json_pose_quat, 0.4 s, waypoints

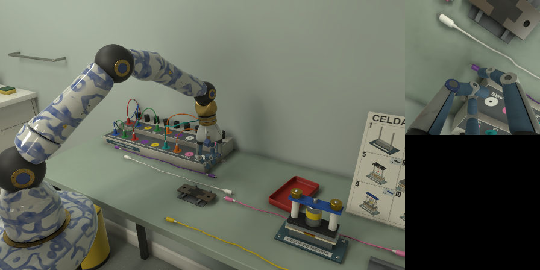R 585 -207 60, -1 -9 -100, 2 100 -9, 24, tips 0 22 120, 17 10 146, -17 9 147. Base. Camera -261 -752 626, 75 52 -41, 55 -83 -5
{"arm": {"position": [0.585, -0.207, 0.060], "rotation": [0.002, -0.009, -0.999, 0.045], "gripper": 0.024, "thumb": [0.000, 0.022, 0.120], "index": [0.017, 0.010, 0.146], "middle": [-0.017, 0.009, 0.147]}, "base": [0.000, 0.000, 0.000]}

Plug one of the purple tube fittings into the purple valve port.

{"arm": {"position": [0.587, -0.200, 0.016], "rotation": [-0.001, 0.009, -0.999, 0.037], "gripper": 0.025, "thumb": [0.000, 0.022, 0.119], "middle": [-0.017, 0.009, 0.146]}}
